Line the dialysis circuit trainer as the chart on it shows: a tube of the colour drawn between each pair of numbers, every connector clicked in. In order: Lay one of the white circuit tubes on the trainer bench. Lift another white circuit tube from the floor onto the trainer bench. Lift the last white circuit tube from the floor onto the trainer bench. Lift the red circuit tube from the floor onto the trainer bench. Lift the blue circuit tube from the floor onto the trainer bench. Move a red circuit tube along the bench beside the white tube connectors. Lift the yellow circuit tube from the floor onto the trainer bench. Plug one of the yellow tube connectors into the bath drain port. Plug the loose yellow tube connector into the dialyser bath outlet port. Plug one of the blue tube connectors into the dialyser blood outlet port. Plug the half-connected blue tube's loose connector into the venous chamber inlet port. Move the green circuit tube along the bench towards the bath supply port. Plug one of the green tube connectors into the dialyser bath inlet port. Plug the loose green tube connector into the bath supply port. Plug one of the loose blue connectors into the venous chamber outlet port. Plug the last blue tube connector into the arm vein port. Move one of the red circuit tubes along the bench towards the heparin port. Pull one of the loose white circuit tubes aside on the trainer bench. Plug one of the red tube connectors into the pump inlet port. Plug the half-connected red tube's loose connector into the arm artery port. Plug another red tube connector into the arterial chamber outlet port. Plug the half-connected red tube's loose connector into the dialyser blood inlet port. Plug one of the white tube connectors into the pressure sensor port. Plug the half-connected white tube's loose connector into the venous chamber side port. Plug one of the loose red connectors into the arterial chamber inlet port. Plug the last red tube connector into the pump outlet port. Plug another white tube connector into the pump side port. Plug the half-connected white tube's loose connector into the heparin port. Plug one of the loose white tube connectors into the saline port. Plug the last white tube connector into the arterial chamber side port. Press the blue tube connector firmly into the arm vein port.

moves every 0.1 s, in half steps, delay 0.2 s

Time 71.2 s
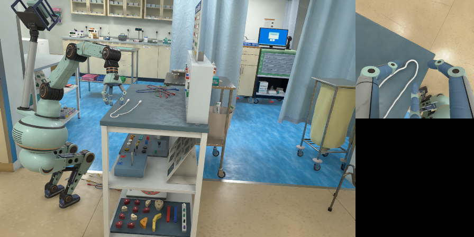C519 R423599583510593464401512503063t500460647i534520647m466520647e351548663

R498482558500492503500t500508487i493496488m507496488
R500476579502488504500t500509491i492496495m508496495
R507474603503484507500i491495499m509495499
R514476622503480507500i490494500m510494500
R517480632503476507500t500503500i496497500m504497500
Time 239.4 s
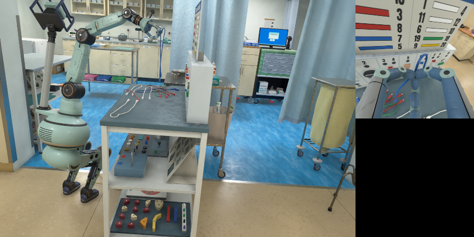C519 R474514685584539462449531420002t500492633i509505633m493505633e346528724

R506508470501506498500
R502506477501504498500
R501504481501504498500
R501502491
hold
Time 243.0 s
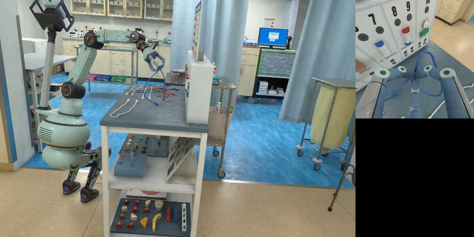C519 R478565639558564450419539457002t500492633i509505633m493505633e365533710

R496562453513514509500
R496564453512514511500
R496560453510516510500
R494560449511516508500
R494560449513514509500
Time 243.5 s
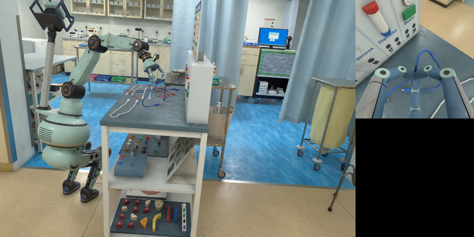C519 R477582626545575451411535473002t500492633i509505633m493505633e374538701

R493562448512514511500
R494556449510516510500
R492550453510516510500
R494548454510514510500
R492544455509512509500
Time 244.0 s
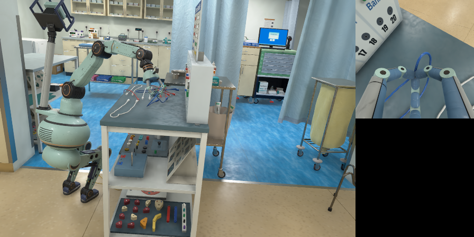C519 R475598613531584455405529490002t500492633i509505633m493505633e383546690

R493538458507510507500
R492532463505510506500
R493526465507508505500
R493522468505508503500
R495516472502506504500
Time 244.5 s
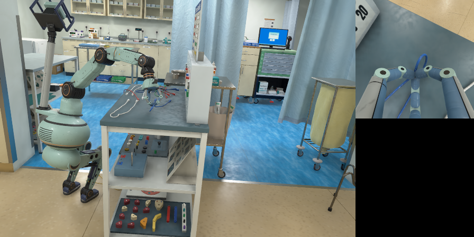C519 R473607602521589458403523501002t500492633i509505633m493505633e389555679

R496512478502504504500
R496510482503504502500
R498508486
hold
R500500497499500502500
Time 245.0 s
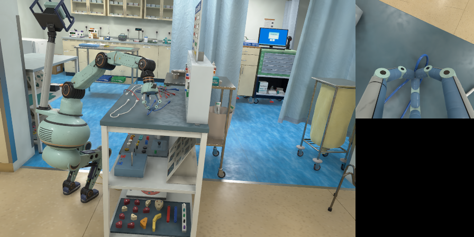C519 R471611596516590460402520505002t500492633i509505633m493505633e392560674

hold
hold
hold
hold
hold
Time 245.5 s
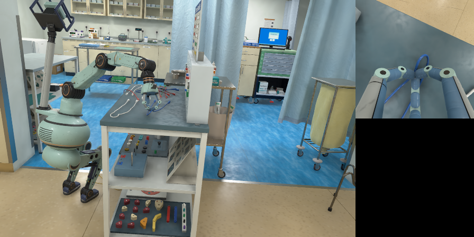C519 R471611596516590459402520505002t500492633i509505633m493505633e392561673

hold
Rt500493503i496498500m502497501
Ri507504504m493503504
Rt500493503i507504504m493503504
Rt500493502i507504504m493504504
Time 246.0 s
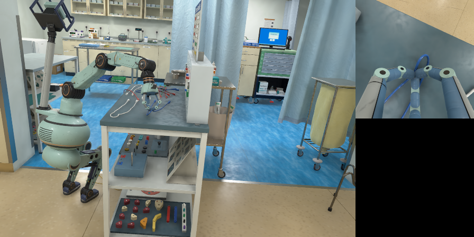C519 R471611596516590459402520505003t500488634i508504634m493504634e392561673

Rt500493502i507504504m493504504
Rt500493502i507504504m493504504
Rt500493501i507505503m493504503
Rt500494500i507505503m492504503
Rt500494500i508505503m492504503
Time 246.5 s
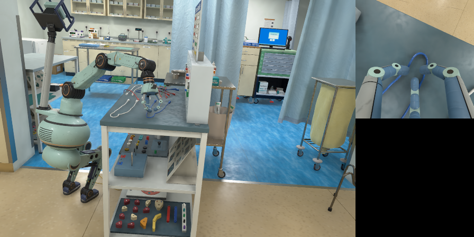C519 R471611596516590459402520505026t500478637i519510640m483510640e392561673

Ri508504503m492504503
Rt500497502i507504502m492505502
Rt500496505i506503502m493504502
Rm495503502
Rt500496504i503502502m496502502
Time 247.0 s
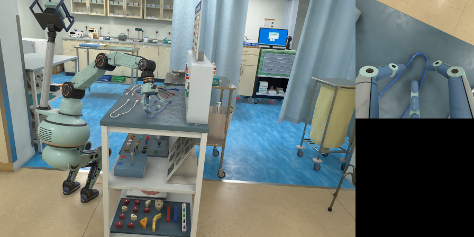C519 R471611596516590459402520505049t500471639i530517644m471516644e392561673

Rt500494504i503502502m497502502
Rt500494503m497502501
Rt500494503m496502502
Rm495503501
Rm495504501
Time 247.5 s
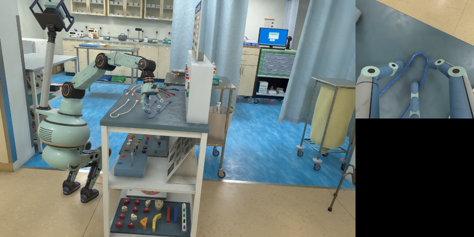C519 R471611596516590459402520505060t500463645i534520647m468518646e392561673

Rm493505501
R500500500m493506501
R497488505m492506501
R494474513m493505501
R492452521m498501500
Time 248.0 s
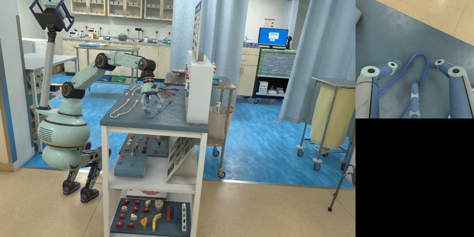C519 R471610596516590460402520505065t500461646i534520647m464522647e392560674

R490438527m503497500
R490446525m505496500
R493460517
R497480508
hold
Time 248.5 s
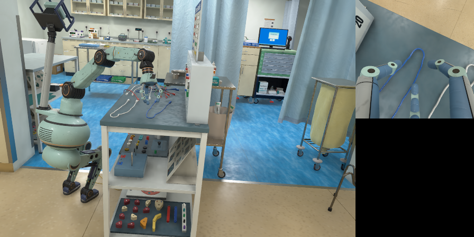C519 R469598602516590459402520505065t500461646i534520647m464521647e389556677

hold
hold
R494492508500494503500t500502494i494496486m507496486
R488482521501488508500t500507489
R484472540500478514500t500508487i494497488m506496487
R483470554499468519500t500509491i493496495m507496495
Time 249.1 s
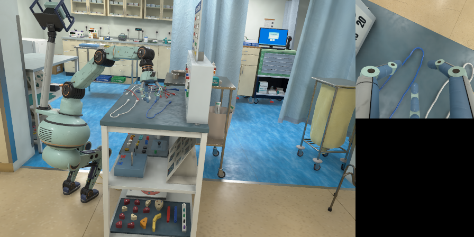C519 R468595604516590460402518502056t500462644i530517641m470518641e388554678

R482466573499458522500i491495499m509495499
R483470586500452524500i490494500m510494500
R485476590500450524500t500503500i496497500m505497500
R486478593500446527500t500505500i496498500m504497500
R484482592500446524500t500507500
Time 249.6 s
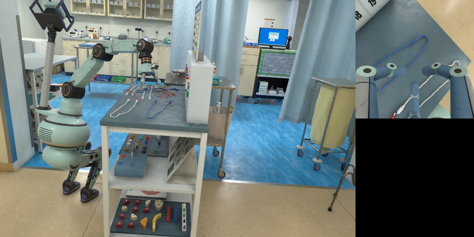C519 R463587622512592464406500467032t500472633i519511633m481511633e382545691

R484486592501446523500t500505500i498499500
R482488590499446522500t500504500
R482490590499444522500t500501499i497498498m503499498
R480492587499444522500t500504497i492495495m508496495
R479496585501444523500t500501499i497499498m503499498
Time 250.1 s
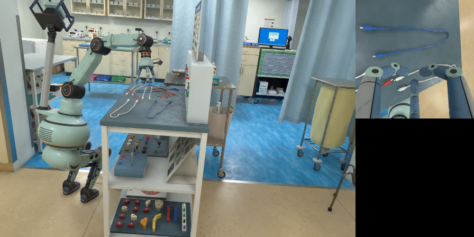C519 R458583647509594468436481425023t500480633i516509633m484509633e374538705

R476496586502444521500t500501501i502501501m498501501
R475498583501446520500
R472500581499444519500
R469500581500442517500
R467502577502444518500
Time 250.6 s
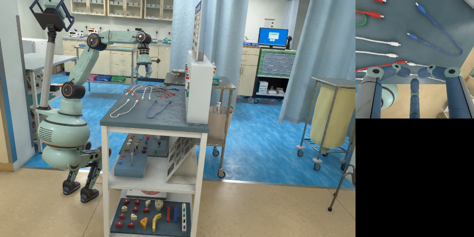C519 R452582670507596471487472405019t500481633i515509632m485509632e364533716

R467504577501444520500
R467506574500442517500
R462506574500442517500
R460508570500442517500
R461510565500442517500
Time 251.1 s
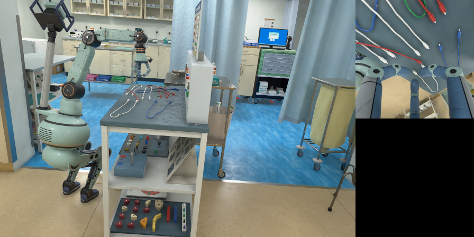C519 R443583691506596474544474414021t500481633i516509632m484509632e352530723

R459510564501442516500
R458512563501442516500
R457516560501442516500
R456518559501440516500
R455520556501440516500
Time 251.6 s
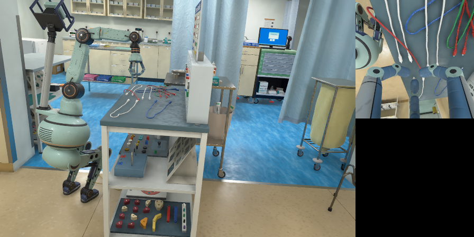C519 R432586707505597476582482446021t500481633i516509632m484509632e342528727

R455522554501440516500
R454524551500442514500
R456526548501444513500
R460528543502446511500
R465528536502450511500
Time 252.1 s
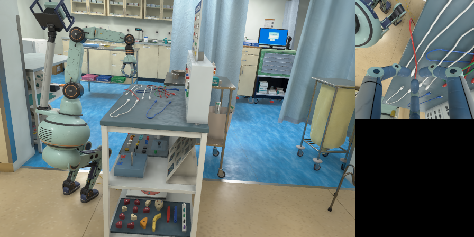C519 R419592723505598479600496504021t500481633i516509632m484509632e328527726

R468528531501456508500
R473528528503464507500
R478524524501470506500
R483520520501474506500
R488516514500480503500
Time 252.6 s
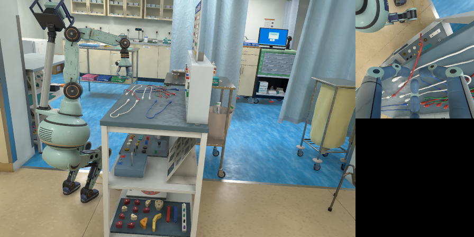C519 R410600732505598482590503544021t500481633i516509632m484509632e322526724

R491512509502486501500
R495506504
hold
R500502500
hold
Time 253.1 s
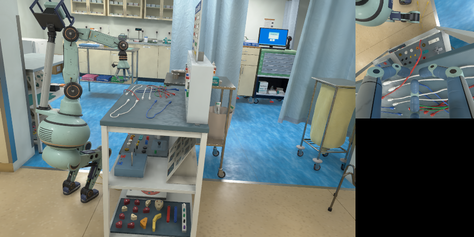C519 R407603735506598483583505556021t500481633i516509632m484509632e321526723

hold
R505502496499498502500
R513506489
R519516484499498502500
R521526481499498502500
R520534482497498500500
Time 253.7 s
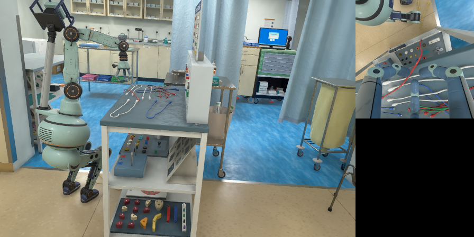C519 R409604734505598482582506557021t500481633i516509632m484509632e323526724

R518540486498498499500
R511538491500496500500
R506534495
R502528497
R501524498
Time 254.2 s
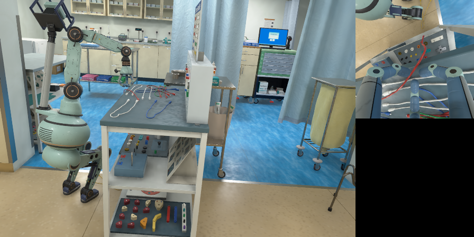C519 R414614730505598482581507559021t500481633i516509632m484509632e329527726

R500518500
R500514500
Ri502501503
Ri503502504
hold
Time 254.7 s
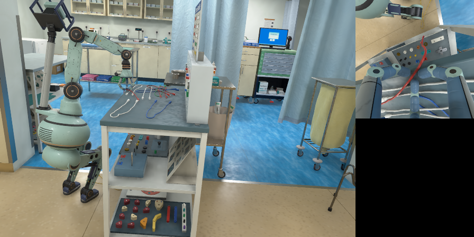C519 R414618730505598483581506559019t500481633i514508629m484509632e330527726

Ri504503505
Rt500505500i500500504m504498500
Ri499500503
Rt500505500i499499503m504498500
Rt500505500i499499503m504498500
Rt500505500i499499503m504498500
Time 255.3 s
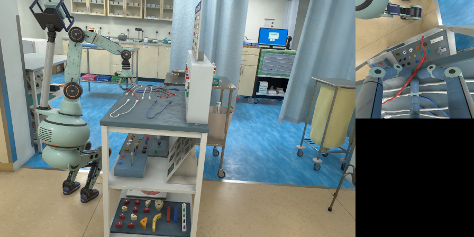C519 R414618730505598483581506559013t500485633i512507630m487507632e330527726

Rt500505500i499499503m504498500
Rt500505500i498499502m504497500
Rt500505500m505497500
Rt500505500i498498502
Rt500501499i501500501m502499499
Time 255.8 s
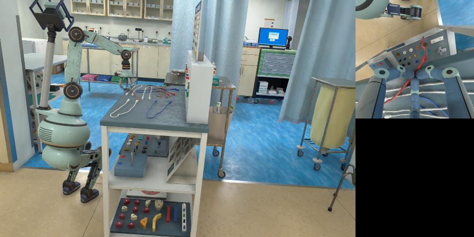C519 R413618730505598483581506559006t500491633i510506631m490506633e330527726

Rt500505496i497498498m506496495
Rt500508494i493495495m510494492
Rt500510493i490494493m513492490
Rt500510494i490494494
hold
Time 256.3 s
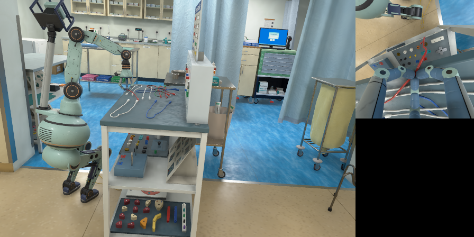C519 R414618730505598482581506559004t500491633i510506631m491505633e330527726

hold
hold
hold
hold
hold
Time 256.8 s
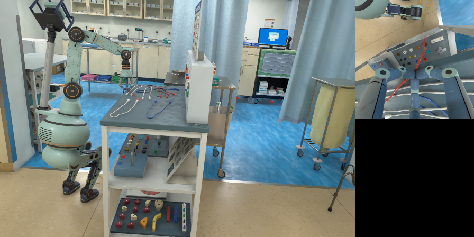C519 R413618730505598483581506559004t500492633i510506631m491505633e330527726

hold
R504506498
R504500498
R506488499
R504478501
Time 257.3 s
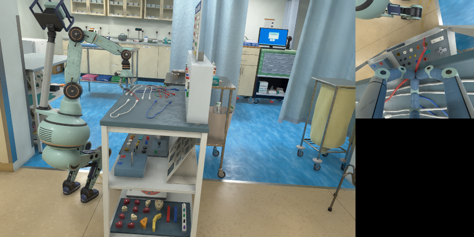C519 R414618730505598483581507559004t500492633i510505631m491505633e330527726

R502482501
hold
hold
hold
hold
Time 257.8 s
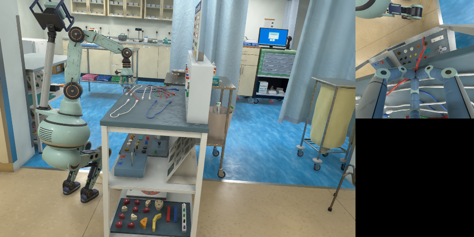C519 R414614730505598482581507559003t500492633i509506631m491505634e330527726

hold
hold
R500492500500502500500
R500484497
R498476496499504502500
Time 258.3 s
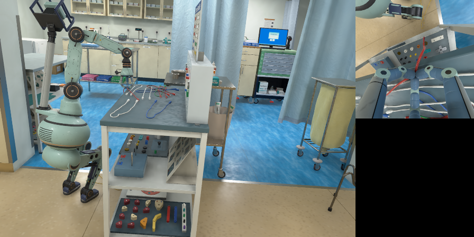C519 R414614730505598482581507559003t500492633i509506631m491505634e330527726

R498470496499506502500
R499464494499508502500
R499458492499510502500
R501450488499514502500
R500446486499516502500
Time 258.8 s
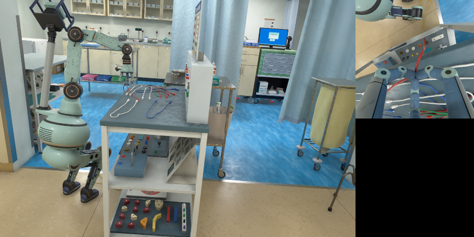C519 R414606728503598481584508554003t500492633i509506631m491505634e328527726

R501440481497520500500
R503436475497524498500
R505432469498528496500
R505428465497532493500
R506430460496536492500
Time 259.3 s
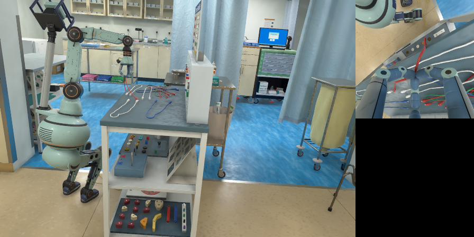C519 R414590723500598479592508538003t500492633i510506631m491505634e328527727

R507430459497538490500
R507434456498538489500
R505436455496538488500
R506438453496538488500
R508440451496538485500
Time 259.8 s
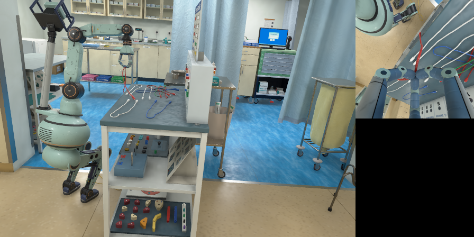C519 R416571712501598478600500504003t500492633i510505631m492505634e330527728

R508444451496538485500
R506442450496540485500
R507446449496538482500
R505446447497538480500
R505448447497538480500
